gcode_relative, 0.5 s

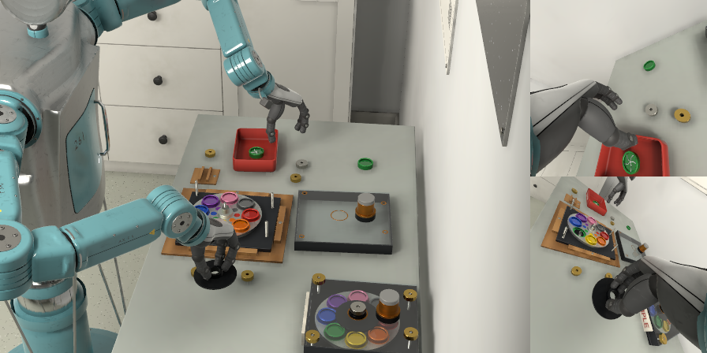R 446 -248 94, 0 0 -100, 58 81 0, 22, tips 15 29 124, 24 65 125, 6 66 125. L 529 266 76, -1 0 -100, -74 -67 0, 65, tips 15 -7 124, 24 -88 125, 7 -86 125. Base. Camera 690 -1465 1150, -10 82 -57, 99 12 -1

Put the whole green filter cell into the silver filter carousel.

T1 G91 G1 X0.0 Y0.0 Z0.0 A0.0 B0.0 C0.0 S7.0
T2 G91 G1 X98.9 Y-8.2 Z-6.0 A-0.2 B0.3 C-34.5 S47.8
T2 M100 (thumb) 0.0 -3.9 0.0
T2 M100 (index) 0.0 5.5 -0.1
T2 M100 (middle) 0.0 5.0 0.1
